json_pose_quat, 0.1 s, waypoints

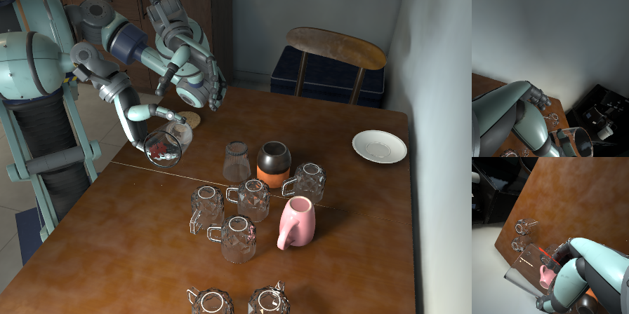R 657 235 270, 67 73 -11, 14 -27 -95, 53, tips 15 14 124, 21 82 125, 4 82 125, -12 76 122. L 623 276 333, 65 -61 -45, -65 -76 8, 88, tips 15 5 124, 21 -99 126, 4 -98 126, -13 -98 122. Camera 1248 49 731, -68 36 -65, 47 88 -1
{"right": {"position": [0.657, 0.235, 0.270], "rotation": [0.580, -0.726, 0.166, -0.330], "gripper": 0.053, "thumb": [0.015, 0.014, 0.124], "index": [0.021, 0.082, 0.125], "middle": [0.004, 0.082, 0.125], "ring": [-0.012, 0.076, 0.122]}, "left": {"position": [0.623, 0.276, 0.333], "rotation": [0.213, 0.806, -0.276, 0.477], "gripper": 0.088, "thumb": [0.015, 0.005, 0.124], "index": [0.021, -0.099, 0.126], "middle": [0.004, -0.098, 0.126], "ring": [-0.013, -0.098, 0.122]}}

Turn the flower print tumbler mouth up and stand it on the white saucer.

{"right": {"position": [0.656, 0.235, 0.270], "rotation": [0.503, -0.748, 0.028, -0.432], "gripper": 0.039, "thumb": [0.018, 0.049, 0.115], "index": [0.020, 0.059, 0.121], "middle": [0.005, 0.069, 0.123]}, "left": {"position": [0.622, 0.278, 0.340], "rotation": [0.219, 0.816, -0.287, 0.452], "thumb": [0.015, 0.005, 0.125], "ring": [-0.013, -0.099, 0.122]}}
